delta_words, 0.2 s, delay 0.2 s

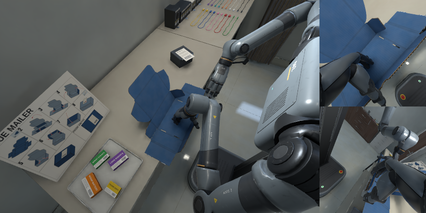R 281 670 544, -12 99 -3, -46 -8 -89, 62, tips 17 7 124, 27 86 125, 6 86 125, -16 86 121. L 119 728 375, 28 93 -24, 70 -37 -61, 96, tips 17 14 122, 29 -101 124, 6 -97 125, -17 -92 121. Base. Camera 1565, -3 84 55, 100 4 0

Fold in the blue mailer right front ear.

R right 8 down 9 away 1 tipaway 1 close 1t500500500i500500500m500500500r500500500 L right 3 down 13 near 3 tipnear 2 cw 1 tipright 2 close 14t500494502i500503501m500501500r500500500 B500500500
